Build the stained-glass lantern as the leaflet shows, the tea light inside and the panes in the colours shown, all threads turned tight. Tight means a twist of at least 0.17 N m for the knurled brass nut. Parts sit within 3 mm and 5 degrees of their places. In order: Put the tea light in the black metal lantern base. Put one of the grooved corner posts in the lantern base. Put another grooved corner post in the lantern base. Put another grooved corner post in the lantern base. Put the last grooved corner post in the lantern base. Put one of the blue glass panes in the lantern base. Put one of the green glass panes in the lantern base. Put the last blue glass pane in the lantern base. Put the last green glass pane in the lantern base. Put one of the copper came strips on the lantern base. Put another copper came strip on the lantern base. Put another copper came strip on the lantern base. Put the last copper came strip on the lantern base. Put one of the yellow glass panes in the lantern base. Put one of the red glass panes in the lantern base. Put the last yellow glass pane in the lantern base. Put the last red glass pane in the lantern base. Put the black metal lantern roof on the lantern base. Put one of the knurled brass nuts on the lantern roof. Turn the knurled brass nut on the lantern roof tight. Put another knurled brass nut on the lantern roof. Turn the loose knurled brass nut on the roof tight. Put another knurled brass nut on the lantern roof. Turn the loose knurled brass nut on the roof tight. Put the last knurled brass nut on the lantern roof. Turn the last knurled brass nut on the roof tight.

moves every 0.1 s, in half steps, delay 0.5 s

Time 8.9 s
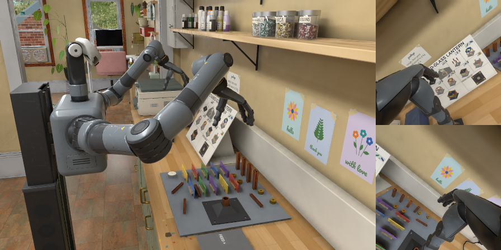C519 R538579503500600501597500524096t517487622i529606624m506607625r482607621e475566425 L485576636501600500403501476096t517513622i529394623m506393625r482393621e399591651

hold
R498500494500502500500 L500500496500502500500
R499500484500506500500 L503502488500508500500e492494501
R498502462500514500500 L504504474500518500500e490484501
R496504440500524500500 L505506460500528500500e492492501
R493506413500534500500 L506510442500538500500
R495506391500542500500 L505512426500550500500
R496506377500548502500 L499514414500560500500
R494508373500550502500 L492518407500566500500
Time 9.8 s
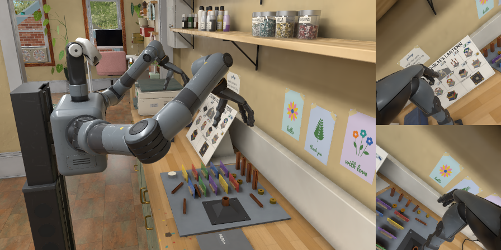C519 R538579498500600501599500516096t517487622i529606623m506607625r482607621e473566422 L486577633501600500401501485096t517513622i529394623m506393625r482393621e398590651

R492508371498552500500 L486518409498566502500
R492508371498552500500 L481516415498562502500
R492506373498550502500 L478514428498554500500
R494508375498550502500 L478510442498544500500
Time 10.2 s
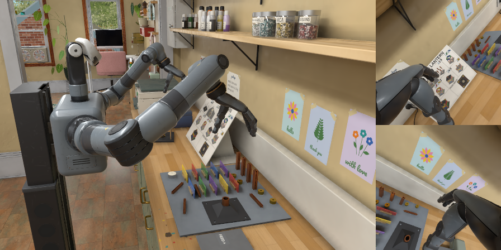C519 R537581477500600501599500489096t517487622i529606623m506607625r482607621e460563413 L486579619501600501402500518096t517513622i529394623m506393625r482393621e402592651

R495508391498544500500 L482508461498530502500
R496506410498536500500 L490506475500520502500
R496502436498526500500 L495504488500510500500
R497502458498516500500
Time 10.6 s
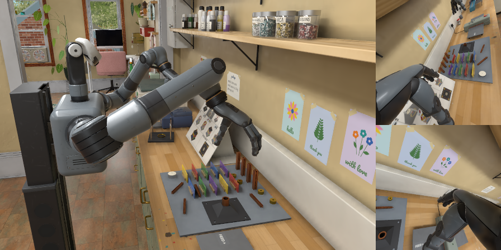C519 R535582447500600501586500449096t517487622i529606623m506607625r482607621e445558408 L482583599501600501422500563096t517513622i529394623m506393625r482393621e409597649

R499502480500508500500
R500500494
hold
hold
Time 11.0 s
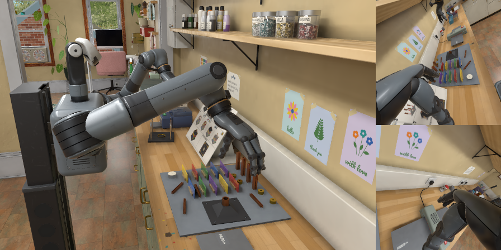C519 R534584429500600500571500429096t517487622i529606623m506607625r482607621e438555407 L480584594500600501431500572096t517513622i529394623m506393625r482393621e412598648

L500498500
R498494500e502496500 L498492500e502494500
R498484500e502486500 L498484500e500486500
R500474500e502474500 L500474500e500474500
R500466500e502464500 L500466500e500464500
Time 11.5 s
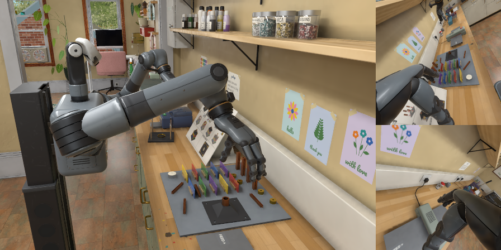C519 R534584427500600500569500428096t517487622i529606623m506607625r482607621e438555407 L480584594500600500431500572096t517513622i529394623m506393625r482393621e411598648

R500456500e502460500 L500456500e502458500
R500446500e504458500 L500448500e506452500
R498450500e504458500 L500450500e504452500
R500456500e502458500 L500456500e500456500
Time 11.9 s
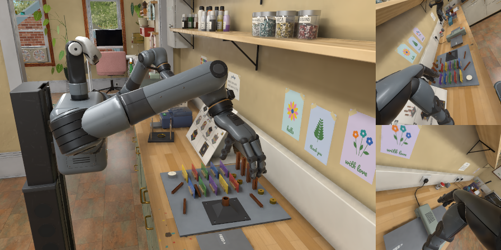C519 R534581427500600500569500428096t517487622i529606623m506607625r482607621e438552406 L480581594500600500431500572096t517513622i529394623m506393625r482393621e412595648

R500460500e500456500 L500458500e500458500
R500456500e502456502 L500456500e500456500
R498458500e502458500 L498458500e500458500
R498458500e502458500 L498458500e500458500
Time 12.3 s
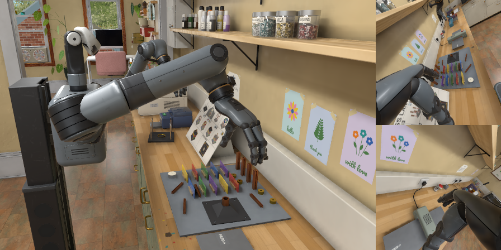C519 R534569427500600500569500428096t517487622i529606623m506607625r482607621e438543406 L480569594500600500431500572096t517513622i529394623m506393625r482393621e412585648

R500456502500500500500e502456500 L500456500e500458500
R500456500e502454502 L500456500e500456500
R500458500e500456502 L500460500e500458500
R500462500e500460500 L500462500e498460500
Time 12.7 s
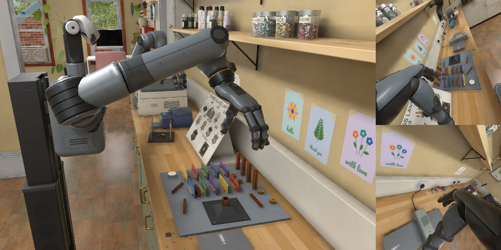C519 R534561427500600500569500428096t517487622i529606623m506607625r482607621e438534406 L480561594500600500431500572096t517513622i529394623m506393625r482393621e412576648

R500460500e500460500 L500460500e500460500
R500458500e500458500 L500458500e500458500
R500460500e500458500 L500458500e500458500
R500456500e500458500 L500458500e500458500
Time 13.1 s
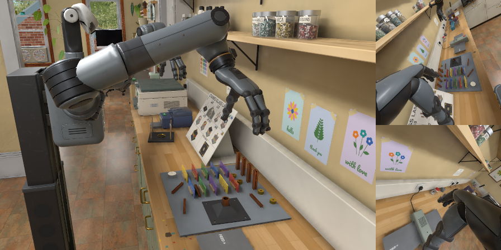C519 R534551427500600500569500428096t517487622i529606623m506607625r482607621e438524407 L480551594500600500431500572096t517513622i529394623m506393625r482393621e412567648

R500456500e500458500 L500458500e500458500
R500460500e500458500 L500458500e500460500
R500460500e500458500 L500458500e500458500
R500458500e500458500 L498460500e500460500
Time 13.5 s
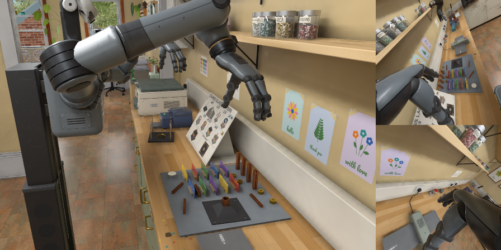C519 R534542427500600500569500428096t517487622i529606623m506607625r482607621e438516407 L480542594500600500431500572096t517513622i529394623m506393625r482393621e412558648

R498462500e498458500 L498464500e498462500
R498474500e496458500 L500472500e494468500
R500482500e498472500 L500482500e496478500
hold
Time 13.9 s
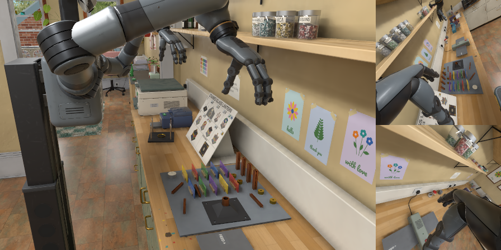C519 R534534427500600500569500428096t517487622i529606623m506607625r482607621e438507407 L480534594500600500431500572096t517513622i529394623m506393625r482393621e412549648

hold
hold
hold
hold
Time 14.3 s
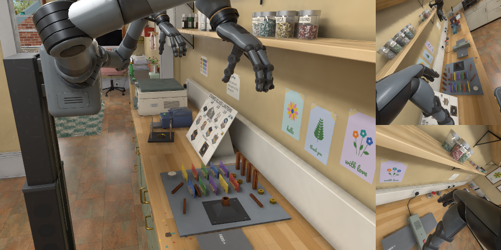C519 R534528427500600500569500428096t517487622i529606623m506607625r482607621e438499406 L480528594500600500431500572096t517513622i529394623m506393625r482393621e411542648

B500500498
B500500488
B500500471
R498500496 B500500458
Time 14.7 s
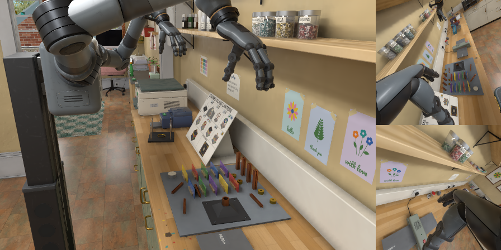C519 R534528427500600500569500428096t517487622i529606623m506607625r482607621e438499406 L480528594500600500431500572096t517513622i529394623m506393625r482393621e412542648

L502498494 B500500458
B500500474
hold
R501496508 L497500508 B500500501
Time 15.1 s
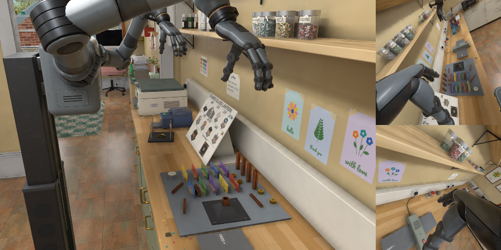C519 R531528423500600500567500425096t517487622i529606623m506607625r482607621e434499405 L482528592500600500433500574096t517513622i529394623m506393625r482393621e416542647

B500500501
B500500497
B500500494
B500500491
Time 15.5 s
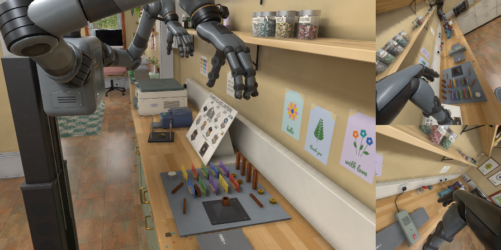C519 R521528409500600501560501420096t517487622i529606623m506607625r482607621e423498401 L488528581500600501440500580096t517513622i529394623m506393625r482393621e427542644

R498502494 B500500490
B500500489
B500500488
B500500487
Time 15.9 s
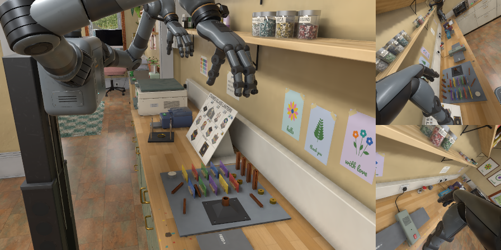C519 R521527410500600500559500419096t517487622i529606623m506607625r482607621e423499401 L489528582500600500441500580096t517513622i529394623m506393625r482393621e427542644

B500500486
B500500485
B500500484
B500500483
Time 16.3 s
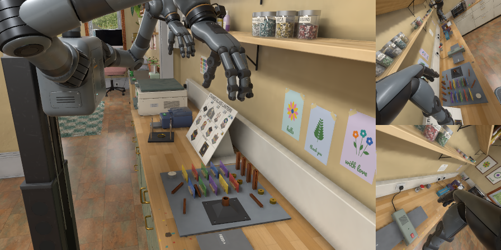C519 R517528405500600500557500418096t517487622i529606623m506607625r482607621e419499400 L490528579500600500443500582096t517513622i529394623m506393625r482393621e431542642

B500500483
B500500483
B500500483
B500500482
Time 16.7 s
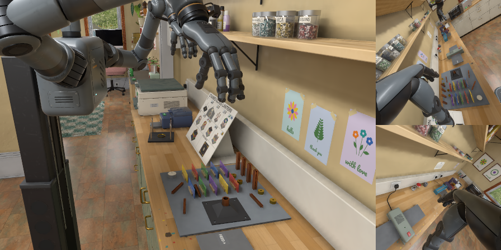C519 R512528399500600500553500415096t517487622i529606623m506607625r482607621e414499399 L493528573500600500447500585096t517513622i529394623m506393625r482393621e437542640

B500500481
B500500482
B500500482
B500500483
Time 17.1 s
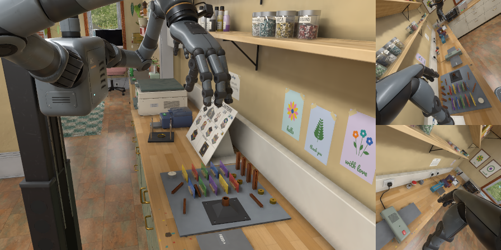C519 R506528394500600500549500413096t517487622i529606623m506607625r482607621e408499398 L496528569500600500451500587096t517513622i529394623m506393625r482393621e443542638

B500500483
B500500484
B500500485
B500500485
